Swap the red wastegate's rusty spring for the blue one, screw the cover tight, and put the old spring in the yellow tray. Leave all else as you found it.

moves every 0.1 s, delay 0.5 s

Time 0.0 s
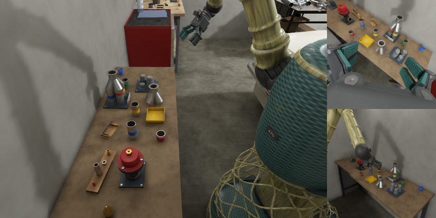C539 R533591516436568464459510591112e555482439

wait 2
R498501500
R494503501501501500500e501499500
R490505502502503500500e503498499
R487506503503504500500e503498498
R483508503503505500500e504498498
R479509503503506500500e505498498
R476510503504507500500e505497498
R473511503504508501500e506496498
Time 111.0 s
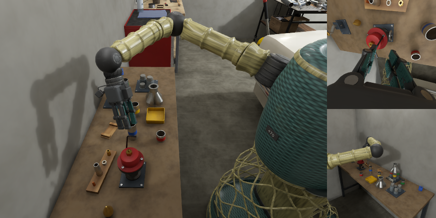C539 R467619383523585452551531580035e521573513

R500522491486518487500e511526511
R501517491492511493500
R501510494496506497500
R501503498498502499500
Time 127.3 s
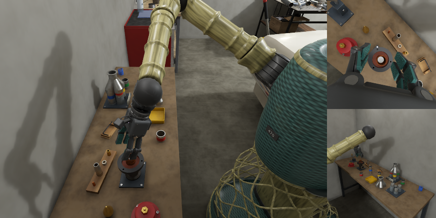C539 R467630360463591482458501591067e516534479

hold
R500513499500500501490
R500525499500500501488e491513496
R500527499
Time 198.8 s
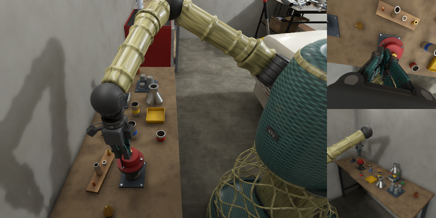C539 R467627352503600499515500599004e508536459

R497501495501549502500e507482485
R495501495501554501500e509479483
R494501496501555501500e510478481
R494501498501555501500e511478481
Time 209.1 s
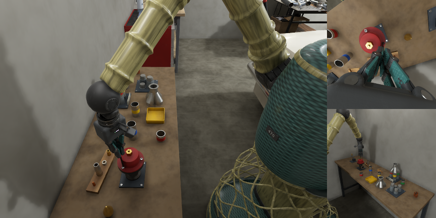C539 R460625354497600502449500414004e535497417

R504499493499443500500e480524530
R505500495499444499500e481525528
R506500496500444499500e482526526
R507500497500444500500e484526523
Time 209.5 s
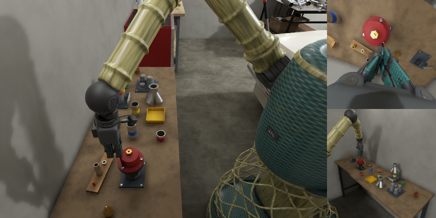C539 R460626352496600499531500405004e525506432

R507500498499444500500e486525521
R507500500499444500500e487524519
R507500502500443500500e487524517
R506500503500444499500e488523515
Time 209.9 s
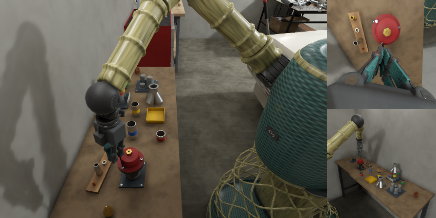C539 R462625349499600496592500461004e517516445

R505500504500446499500e490522513
R504500505500447500500e491521512
R503500505500446500500e492520511
R501499505500446500500e493518509
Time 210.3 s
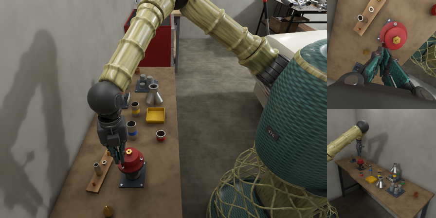C539 R465626350501600496590500544004e512527453

R501500505500446500500e494517508
R500500506500448500500e494516508
R499500505500454500500e495514506
R498500504500461500500e496511504
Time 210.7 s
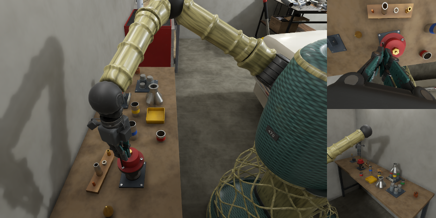C539 R466626352504600499530500595004e508536459

R498500502500474500500e498507502
R499500501500485500500
hold
R501499500500498500500
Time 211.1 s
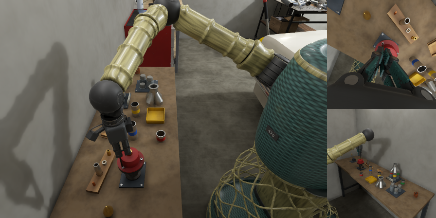C539 R466626354503600502455500589004e505543463

hold
hold
R500501499501500499500
R500502499
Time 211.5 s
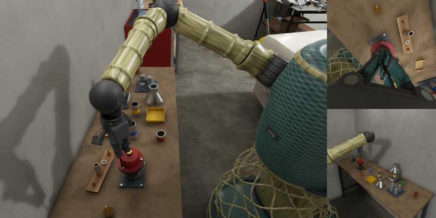C539 R466626355503600502433500574004e505545464

R500504499
R500505500
R501504500
hold
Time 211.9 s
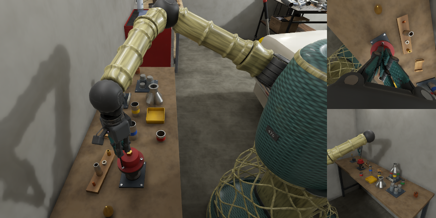C539 R466626355503600503432500574004e505545463

hold
R501500498500514500500
R502501497500529500500e501495498
R502501495500540501500
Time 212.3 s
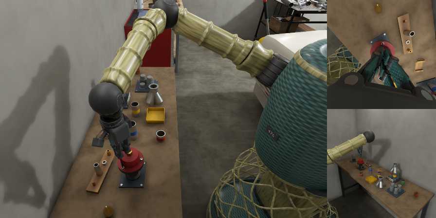C539 R466628355504600503432500574004e504545463

R502501494499548501500e505487495
R501501493499552501500e505487494
R500501493500552501500e506484492
R498501494500553501500e506482490
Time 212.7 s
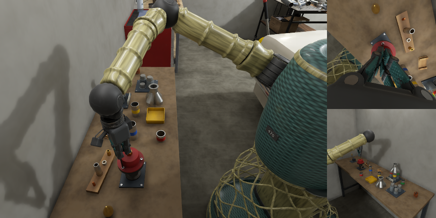C539 R466628354504600503449500586004e505544462

R497501494500554501500e507482489
R496501495500555501500e508480487
R495501496500556501500e509479486
R494502497500555501500e510478484
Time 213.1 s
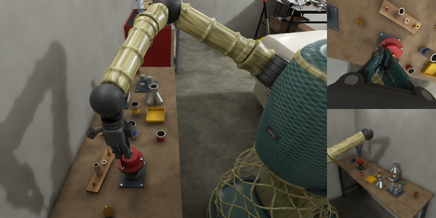C539 R467628352504600499522500597004e507537459

R494502498501555500500e511477482
R494502499501555500500e512477480
R493502501501556500500e514476479
R494502503501556501500e515475477
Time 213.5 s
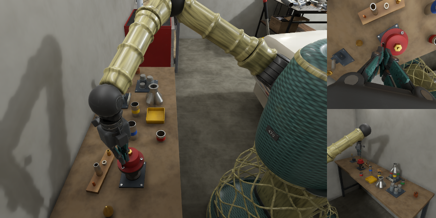C539 R465628349502600496587500550004e510529454

R495502504501557501500e516474474
R496502505501558500500e518474470
R497502506502558500500e519476467
R498503507502558500500
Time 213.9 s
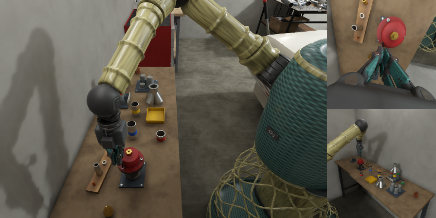C539 R462627349499600495595499469004e515519446

R500503508501558500500
R502503508501558500500
R503503507502557500500e522482460
R504503506502558500500e521486460
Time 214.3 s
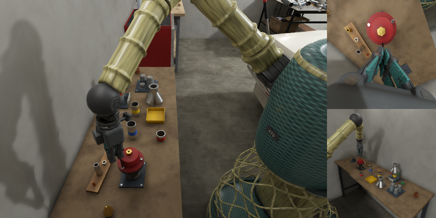C539 R460627351496600497538499407004e523508435

R505503506501558500500
R506503505501555500500
R506503503502543500500
R504501501503530500500e514496471
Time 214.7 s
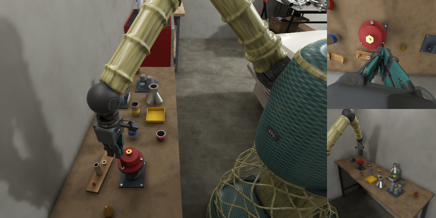C539 R460627354496600501454499411004e533499420

R502498501503515500500e509498483
R501494501503501500500
R499494500502486500500
R498497499501472500500
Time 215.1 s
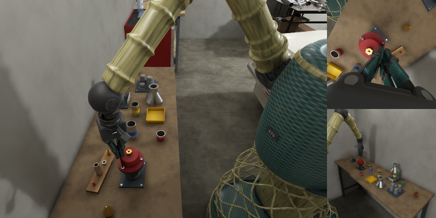C539 R462627356499600501404499470004e541494405

R496500497500457500500e483505530
R495501496500447500500e478509539
R495500495499444500500e476513541
R497499494499444499500e477515540
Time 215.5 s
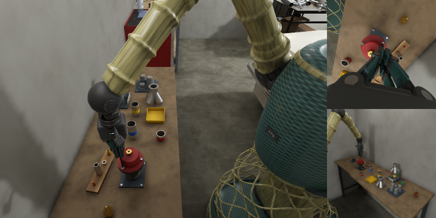C539 R462626356499600504403500475004e543494402

R498499492500443499500e477518539
R499500492500444500500e477520536
R501500493499444500500e478522535
R503500494499444499500e479523534
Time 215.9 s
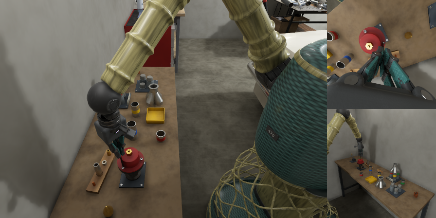C539 R460626355496600503445500417004e535497417

R504500494499444499500e480525531
R504500494500444500500e481526528
R506500496500444500500e482527526
R507500497500444500500e483527524
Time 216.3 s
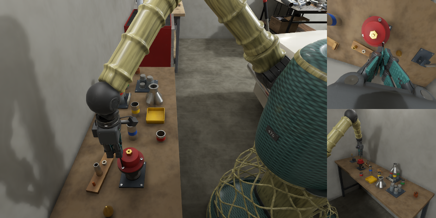C539 R460626351495600499527500404004e525506433

R507500498499444499500e484527521
R507500499500444499500e486526519
R506500501500445500500e488524516
R506500503500446500500e490522514
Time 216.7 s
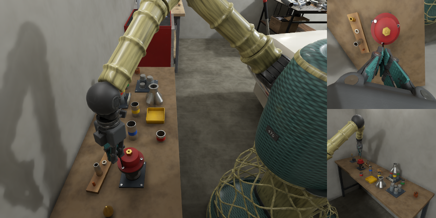C539 R462626349498600496590500456004e517517445

R506499504500446499500e490522513
R504499504500446499500e491521511
R503500505500446500500e492519510
R502501506500446500500e493518509
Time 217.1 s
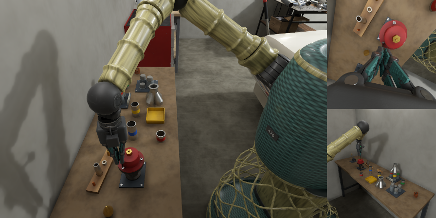C539 R464626349502600495593500538004e511528454

R501500506500446500500e494516508
R500500505500447500500e494516507
R499500504500452500500e495514505
R498500504500458499500e496512504
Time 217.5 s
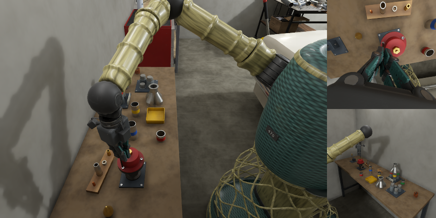C539 R466626351505600498536500593004e507537459

R498499503500469500500e497509503
R499500502500481500500
R500500501500490500500
hold
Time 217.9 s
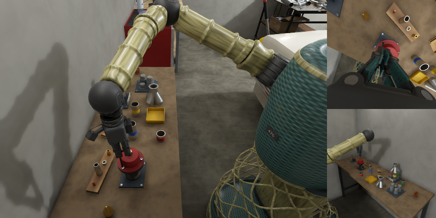C539 R466626354504600502460500592004e505543462

hold
R500501499
R500502499501500500500
R501504500
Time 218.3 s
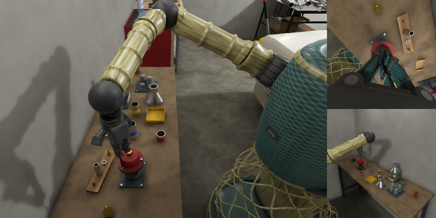C539 R466626355504600503432500573004e504546463

R501505500
R500504500
hold
hold
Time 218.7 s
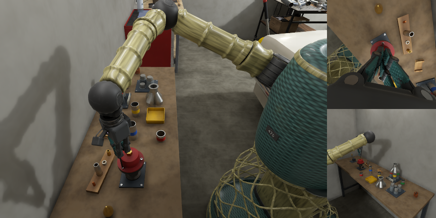C539 R466626355504600504432500573004e504546463

hold
R501500498500513500500
R502501497500528500500e502494498
R503501495499539501500
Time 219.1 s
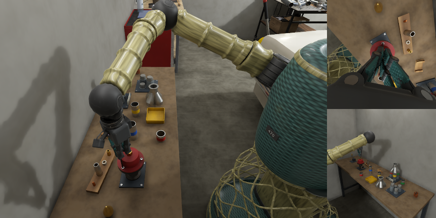C539 R466628355504600504432500573004e504546463

R502501494499547501500e504489497
R501501493500551501500e504488495
R500501493500553501500e505485493
R499501493500553501500e507482492
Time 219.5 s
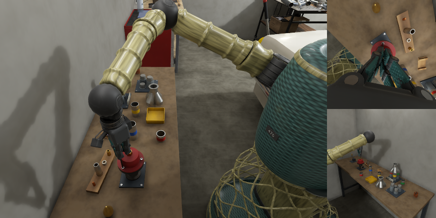C539 R466628354505600503447500585004e504545462

R497501494499554501500e507482491
R496501495500554501500e508481490
R495501496500554500500e508480488
R494501497500554500500e509479487
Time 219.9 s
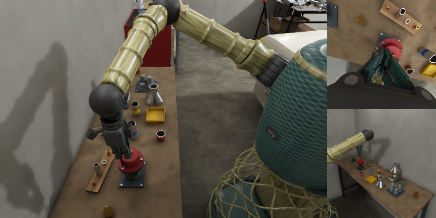C539 R467628352505600500519499598004e506539459

R494502498500555501500e511477484
R494502499501556501500e512476482
R494502500501556501500e513476479
R494502502501556500500e515474477
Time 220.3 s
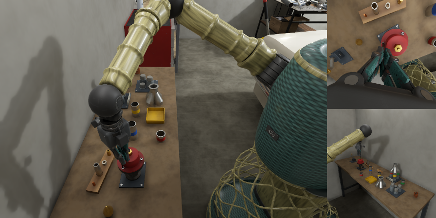C539 R465628350503600496579500562004e509533456

R494502504501556500500e516474475
R495502505501556500500e517474473
R497502506502556500500e518475470
R498502507502556500500e519476467
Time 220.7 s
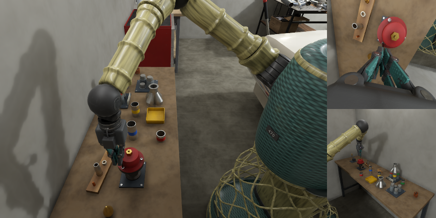C539 R462628349499600495596500473004e514521448

R500503507501556500500e520477465
R501503507501550500500e519480467
R502503505502539500500e515486472
R502500503502524500500
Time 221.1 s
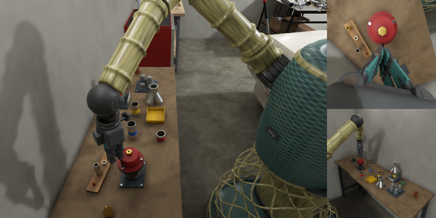C539 R460628351496600497543499410004e522510437

R501496501501511500500
R501494500501498501500
R500494499501487501500
R500495497500475500500
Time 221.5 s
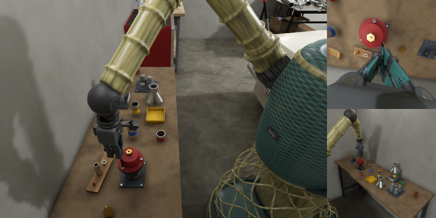C539 R460628353495600500472499404004e529501425

R500500495500465499500e485514524
R499501495500459500500e483517528
R501501495500458500500e483519527
R502499495499461500500
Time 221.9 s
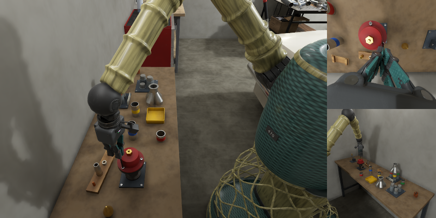C539 R460626354494600502472500404004e531500424

R502500495499465499500
R501500497500473499500
R501500498500483500500
R502499498500491500500
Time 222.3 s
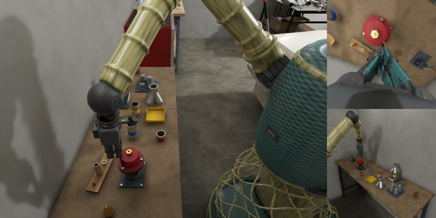C539 R460626352494600498529500404004e525507435

hold
hold
hold
R500500500
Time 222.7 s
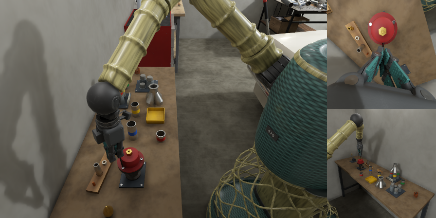C539 R460626350496600496565500424004e520512441

hold
R500501499
R500503499
R500504499
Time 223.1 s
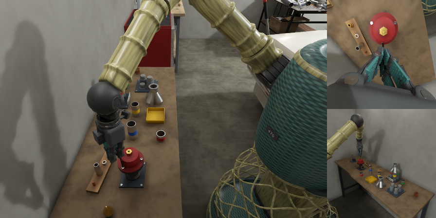C539 R461626350496600496567500426004e520512441

R500505500
R500504500
hold
hold
R499501501500511500500e502497495
